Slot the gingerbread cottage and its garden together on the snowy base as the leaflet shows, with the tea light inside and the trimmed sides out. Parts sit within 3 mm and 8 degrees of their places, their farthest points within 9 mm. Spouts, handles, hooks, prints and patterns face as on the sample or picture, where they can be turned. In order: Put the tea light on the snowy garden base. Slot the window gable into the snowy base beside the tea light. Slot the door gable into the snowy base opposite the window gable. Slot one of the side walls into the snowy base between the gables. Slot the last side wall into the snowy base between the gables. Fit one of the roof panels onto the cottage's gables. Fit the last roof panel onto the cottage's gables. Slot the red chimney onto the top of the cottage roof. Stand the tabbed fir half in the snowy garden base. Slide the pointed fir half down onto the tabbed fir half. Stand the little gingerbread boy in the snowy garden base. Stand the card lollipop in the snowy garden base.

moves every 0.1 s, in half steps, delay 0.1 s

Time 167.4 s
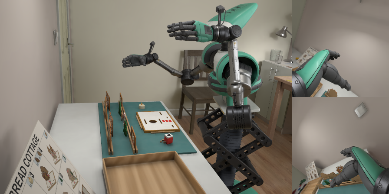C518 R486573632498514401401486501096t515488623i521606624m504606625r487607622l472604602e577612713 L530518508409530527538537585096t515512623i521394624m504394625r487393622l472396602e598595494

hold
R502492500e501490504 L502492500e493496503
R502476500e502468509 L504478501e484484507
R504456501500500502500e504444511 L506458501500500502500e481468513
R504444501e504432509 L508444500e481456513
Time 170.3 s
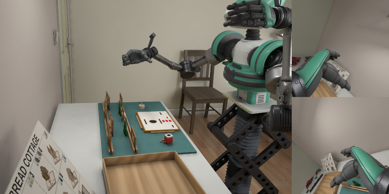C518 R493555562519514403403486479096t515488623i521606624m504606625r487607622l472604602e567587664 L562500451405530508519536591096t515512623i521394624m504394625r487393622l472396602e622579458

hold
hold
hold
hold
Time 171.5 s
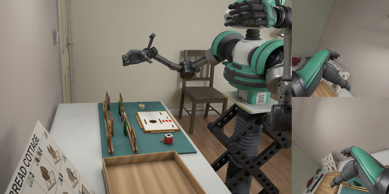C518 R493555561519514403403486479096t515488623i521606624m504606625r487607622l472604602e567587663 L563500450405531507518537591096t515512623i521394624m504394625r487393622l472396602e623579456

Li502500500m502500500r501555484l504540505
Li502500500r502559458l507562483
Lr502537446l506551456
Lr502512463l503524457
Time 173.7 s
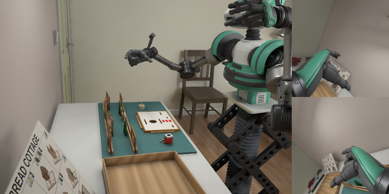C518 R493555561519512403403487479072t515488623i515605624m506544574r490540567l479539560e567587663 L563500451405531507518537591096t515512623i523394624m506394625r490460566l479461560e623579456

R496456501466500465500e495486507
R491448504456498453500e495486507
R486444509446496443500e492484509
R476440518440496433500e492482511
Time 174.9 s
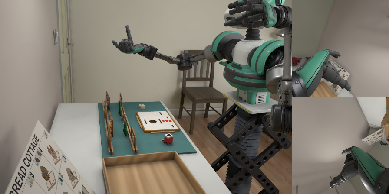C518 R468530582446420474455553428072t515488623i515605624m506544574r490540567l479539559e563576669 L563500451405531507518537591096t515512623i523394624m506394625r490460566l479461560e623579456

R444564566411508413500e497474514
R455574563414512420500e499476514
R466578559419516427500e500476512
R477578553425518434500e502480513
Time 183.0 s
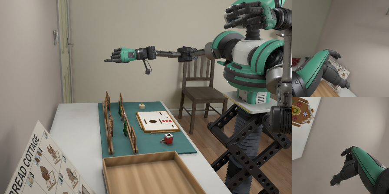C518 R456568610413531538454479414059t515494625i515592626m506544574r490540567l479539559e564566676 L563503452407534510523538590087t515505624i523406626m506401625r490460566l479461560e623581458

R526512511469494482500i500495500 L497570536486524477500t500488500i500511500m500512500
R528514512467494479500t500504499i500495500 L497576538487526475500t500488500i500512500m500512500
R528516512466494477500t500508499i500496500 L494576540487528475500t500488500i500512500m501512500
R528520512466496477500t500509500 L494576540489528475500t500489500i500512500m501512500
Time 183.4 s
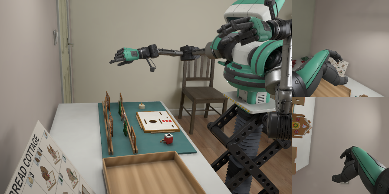C518 R461572612416548527454467418044t515504625i515583626m506544574r490540567l479539559e569564681 L563517459415549520542541581057t515490624i524420626m506417625r490460566l479461560e624589462

R526520511468496477500t500502500i500495500r500500499 L497576538488528477500t500491500i500512500m500512500
R526524511468498475500t501516499i502480497m500500498r500500497l500500498 L495576538488530477500t500491500i500506500m500512500
R526524513468498475500t500503500i500500499m501500500r501500500l500500501 L494576540488530477500t500490500i500505500m500505500e535528519
R526526511469498473500i500503500r500500501l500500501 L494576540490530478500t500496500m500504500e550522514
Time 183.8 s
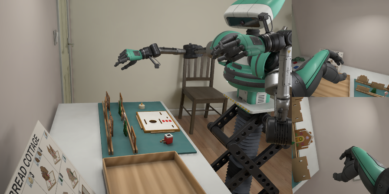C518 R467577614425565511450456425030t515513625i516573625m506544574r490540565l479539559e575561686 L562534468429564530563538567030t515478625i524434626m506432625r490460566l479461560e627597469

R526526511470498474500i499511501m500500501 L494576540492530478500t500496500e546520515
R526528511471500472500 L494576540494532478500t500494499i499504499m500505499r500500499l500499499e530520522
R526532513471500472500 L494578540494532478500t500498500i500500499m500501500r501500500e522522525
R526534513473500470500 L492578539494534478500i500499500r500500501
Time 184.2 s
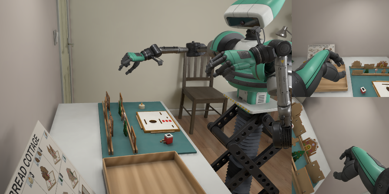C518 R473583615438578495442451435032t515514625i515579625m506544574r490540566l479539560e579558690 L561550476447575539581531549019t515471624i524437626m506436625r490460566l479461560e635602472

R526534513473502470500 L492578539494534480500r500500501
R524534511473502470500 L492576539496534481500
R524536511476502469500 L492578539498532481500
R526540511476502469500 L492578539500532482500
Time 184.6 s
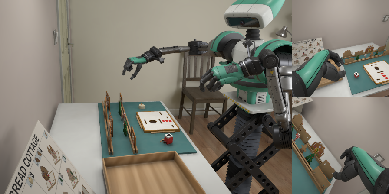C518 R478590617455587480432452445032t515514625i515579625m506544574r490540566l479539560e583556692 L561566485469583546594520528019t515470625i524436625m506437625r490460566l479461559e639605477

R526540511476502467500 L492578541500534482500
R524542511478502467500 L492578541502534482500
R524542511478502465500 L492578541502534482500
R525546509478502465500 L492580539503534482500
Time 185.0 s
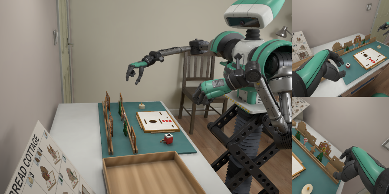C518 R484598619474590466421460453032t515514625i515579625m506544574r490540566l479539560e585555693 L560582493492586551600507505019t515471625i524436626m506437625r490460566l479461559e643607479

R525546509480502466500 L492576539503532482500
R525550509483502464500 L493568535505528485500e493504507
R524550511483502464500 L494558531502524488500e490504508
R524552511483502464500 L496542522502518492500
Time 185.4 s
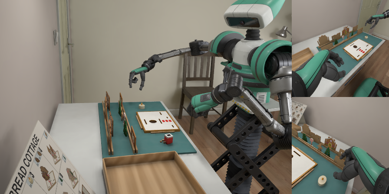C518 R490608620495588453413474459032t515514625i515579625m506544574r490540566l479539560e585557693 L560598501514584552598495482019t515471625i524436626m506436625r490460566l479461559e643607480

R525552509485502464500 L497526514501512494500
R523546509486500467500 L501512506
R519540508489500471500 L500504502
R513528505492500480500
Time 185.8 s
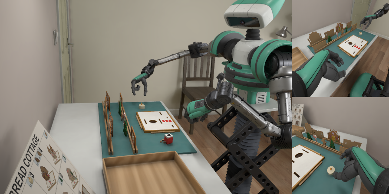C518 R495617622513582445408489462032t515514625i515579625m506544574r490540566l479539560e584560692 L559604504523583552596491473019t515471625i524436626m506436625r490460566l479461559e642607480

R509520504496500487500
R504508501499500494500
R502502500
hold
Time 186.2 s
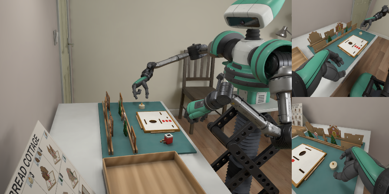C518 R498622623524577441407500463032t515514625i515579625m506544574r490540566l479539560e583562691 L559604504523583552596491473019t515471625i524436626m506436625r490460566l479461559e642608480

R500500500500500500500
R500500500
hold
R501502496
R500508492
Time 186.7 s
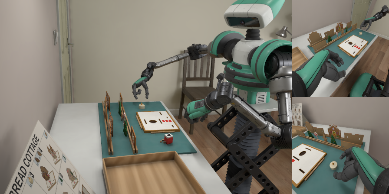C518 R498622622524577441407500463032t515514625i515579625m506544574r490540566l479539560e583562691 L559604504523583552596491473019t515471625i524436626m506436625r490460566l479461559e642608480

R499514485
R498518481
R500520478e489508492
R503524476e489508492
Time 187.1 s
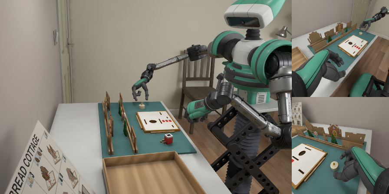C518 R498625620524577441407500463032t515514625i515579625m506544574r490540566l479539560e582564690 L559604504523583552596491473019t515471625i524436626m506436625r490460566l479461559e642608480

R505526476
R504526478t500507500i500495500
R505520485
R502512492i500495500
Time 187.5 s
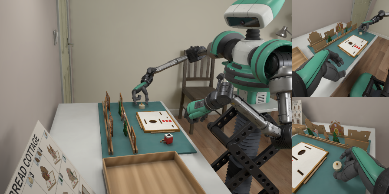C518 R498630615524577440407500462030t515516625i515578625m506544574r490540566l479539560e580566688 L559604504523583552596491473019t515471625i524436626m506436625r490460566l479461559e642608480

R501504496t500505499i500496500
Rt500505499i500496500
Rt500504500i500496500
Rt500503500i500496500
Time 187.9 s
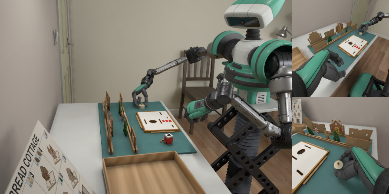C518 R499631614524577441407500463021t515522624i515573625m506544574r490540566l479539560e580567688 L559604504523583552596491473019t515471625i524436626m506436625r490460566l479461559e642608480

Rt500501500i500498500
Rt500507498i500492498m500500498r500500498l500500498
Rt501514496i502486496m500500497r500500497l501500497
Rt501516496i502484496m500500497
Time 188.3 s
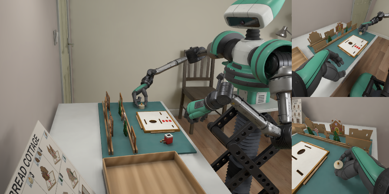C518 R499631614524577441407500463017t515525624i515571625m506544574r490540566l479539559e580567688 L559604504523583552596491473019t515471625i524436626m506436625r490460566l479461559e642608480

Rt501516496m500500497r500500497l501501497
R502492500m500500497r500500497
R502482500t501515496m500500497l500500498
R500468500m500500497r500500497l500500498
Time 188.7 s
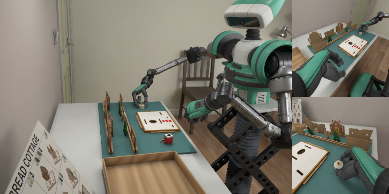C518 R499631614524577441407500463016t515526624i516569625m506544570r490540562l479540556e580567688 L559604504523583552596491473019t515471625i524436626m506436625r490460566l479461559e642608480

R500460500
R500462500m500500497r500501497l500501498
R500474498
R500486500m500500497r500501498l500501498
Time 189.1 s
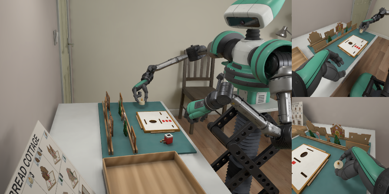C518 R499624614524577441407500463016t515526624i515569625m506544566r490540559l478540553e581564689 L559604504523583552596491473019t515471625i524436626m506436625r490460566l479461559e642608480

hold
hold
R500500500m500501499r500501499l500501499
hold
R501500494
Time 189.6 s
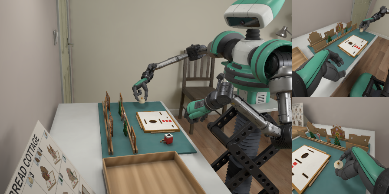C518 R499623614524577441407500463016t515526624i515569625m506544563r490541557l478542551e581563690 L559604504523583552596491473019t515471625i524436626m506436625r490460566l479461559e642608480

R505500483t502514497r500501499
R512500462
R520500441
R526502419502498500500
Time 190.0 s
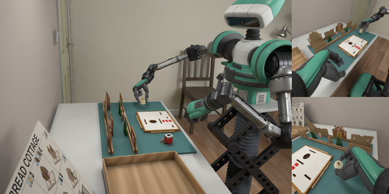C518 R500623609524577440407500463016t516526624i515569625m506545563r490542556l478542551e581564689 L559604504523583552596491473019t515471625i524436626m506436625r490460566l479461559e642608480

R529502402
R532502390502500500500e466512475
R534502388e463512470
R534502390502500498500
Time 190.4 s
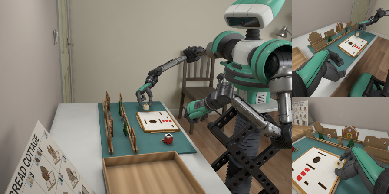C518 R506623589524578442407500462016t516526624i515569625m506545563r490543556l478542551e576566686 L559604504523583552596491473019t515471625i524436626m506436625r490460566l479461559e642608480

R536502391
R532506400
R526508418
R518510440
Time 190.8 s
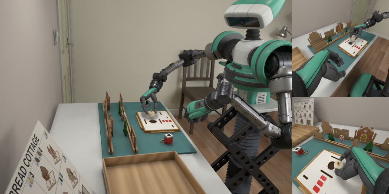C518 R512624568525578442408501462016t516526624i515569625m506545563r490543556l478542551e569571677 L559604504523583552596491473019t515471625i524436626m506436625r490460566l479461559e642608480

R511508463502500500500
R505506483
hold
R500502500
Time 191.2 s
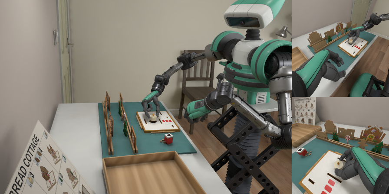C518 R514626562525578443408501462016t516526624i515569625m506545563r490543556l478542551e566575672 L559604504523583552596491473019t515471625i524436626m506436625r490460566l479461559e642608480

hold
hold
R502504500500502502500
R502506500499502504500
R502510502499502506500
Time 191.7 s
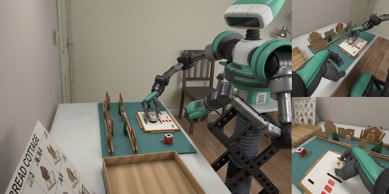C518 R514627561524578443407501462016t516526624i515569625m506545563r490543556l478542551e566576672 L559604504523583552596491473019t515471625i524436626m506436625r490460566l479461559e642608480

R502510502t500515496
R502512500
R500512500500500502500
R500512500
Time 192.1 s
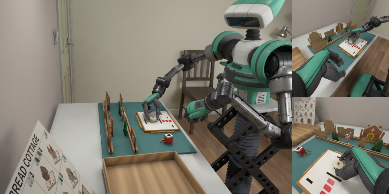C518 R515629562522579442407498463016t515526624i515569625m506545563r490543556l478542551e567577672 L559604504523583552596491473019t515471625i524436626m506436625r490460566l479461559e642608480

R500510500
hold
hold
R500502500t501511498i501489498
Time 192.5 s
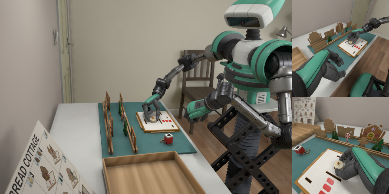C518 R515630562521579442407498463016t515526624i515569625m506545563r490543556l478542551e567578672 L559604504522583552596491473019t515471625i524436626m506436625r490460566l479461559e642608480

R500500500t500504499i500496499
Rt500499500i500501500
Rt499498500
Rt499498500i500501500
